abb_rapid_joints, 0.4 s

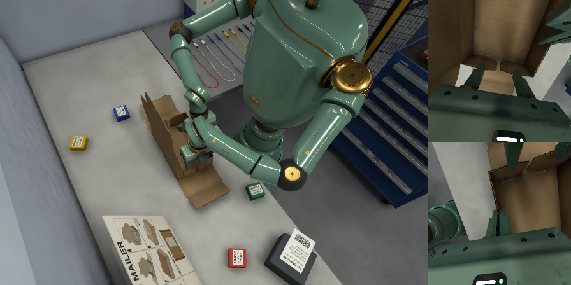R joints 68 19 -90 98 89 -78 11, 387 34 61, -1 34 -94, 100 2 0, 2. L joints 65 27 -76 94 100 -111 8, 459 115 82, 0 -1 -100, -100 0 0, 61. Torso joints 401. Base. Camera 697 507 945, -33 -43 -84, -87 48 10
T_ROB_R: MoveAbsJ [67.6,18.6,-90.4,98.4,89.5,-77.6,11.0], vmax, fine, tool0;
T_ROB_R: g_MoveTo 2.5;
T_ROB_L: MoveAbsJ [65.0,27.5,-75.8,93.5,100.2,-110.7,8.3], vmax, fine, tool0;
T_ROB_L: g_MoveTo 60.8;
Set_torso [400.8];
Set_base [0.0,0.0,0.0];

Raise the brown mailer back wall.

T_ROB_R: MoveAbsJ [67.0,18.5,-90.5,97.6,88.6,-77.0,10.8], vmax, fine, tool0;
T_ROB_R: g_MoveTo 30.5;
T_ROB_L: MoveAbsJ [64.6,27.2,-75.7,92.1,100.3,-110.4,7.1], vmax, fine, tool0;
Set_base [0.1,0.0,0.0];
